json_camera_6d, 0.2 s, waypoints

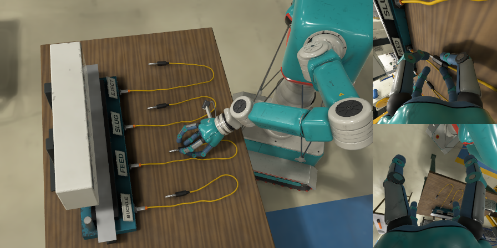R 225 -533 1238, -6 50 86, -24 83 -50, 126, tips 0 -73 123, 72 0 123, 0 72 123, -72 0 123. L -3 66 1242, -78 47 41, 22 -41 88, 32, tips 0 22 123, 23 0 123, 0 -23 123, -23 0 123. Camera 1131, 6 -50 -87
{"right": {"position": [0.225, -0.533, 1.238], "rotation": [0.970, 0.234, -0.073, -0.239, 0.835, -0.497], "gripper": 0.126, "thumb": [0.000, -0.073, 0.123], "index": [0.072, 0.000, 0.123], "middle": [0.000, 0.072, 0.123], "ring": [-0.072, 0.000, 0.123]}, "left": {"position": [-0.003, 0.066, 1.242], "rotation": [-0.582, -0.783, -0.220, 0.222, -0.413, 0.883], "gripper": 0.032, "thumb": [0.000, 0.022, 0.123], "index": [0.023, 0.000, 0.123], "middle": [0.000, -0.023, 0.123], "ring": [-0.023, 0.000, 0.123]}}

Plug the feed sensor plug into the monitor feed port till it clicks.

{"right": {"position": [0.224, -0.533, 1.238], "rotation": [0.970, 0.234, -0.072, -0.238, 0.834, -0.497], "gripper": 0.126, "thumb": [0.000, -0.073, 0.123], "index": [0.072, 0.000, 0.123], "middle": [0.000, 0.072, 0.123], "ring": [-0.072, 0.000, 0.123]}, "left": {"position": [-0.004, 0.068, 1.245], "rotation": [-0.582, -0.783, -0.220, 0.222, -0.413, 0.883], "gripper": 0.000, "thumb": [0.000, -0.001, 0.112], "index": [-0.009, 0.000, 0.107], "middle": [0.000, 0.009, 0.106], "ring": [0.009, 0.000, 0.106]}}
